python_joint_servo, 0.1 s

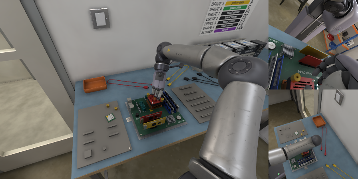R joints 149 49 12 77 156 102 45, 406 -337 84, 0 0 -100, -68 74 0, 13, tips 14 21 90, 14 57 92, 6 37 62, -8 34 55. Torso joints 654. Base. Head -30 42. Camera 123 -44 477, 64 -37 -67, -50 -87 0
arm.servo_j([2.593, 0.851, 0.202, 1.351, 2.731, 1.777, 0.779])
arm.gripper.move(0.013)
arm.move_thumb(0.014, 0.021, 0.090)
arm.move_index(0.014, 0.057, 0.092)
arm.move_middle(0.006, 0.037, 0.062)
arm.move_ring(-0.008, 0.034, 0.055)
torso.move(0.654)
base.move(0.000, 0.000, 0.000)
head.move(-0.525, 0.732)

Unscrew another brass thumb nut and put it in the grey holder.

arm.servo_j([2.793, 1.141, 0.234, 1.477, 2.616, 1.596, 1.372])
arm.move_thumb(0.015, 0.021, 0.090)
head.move(-0.527, 0.732)
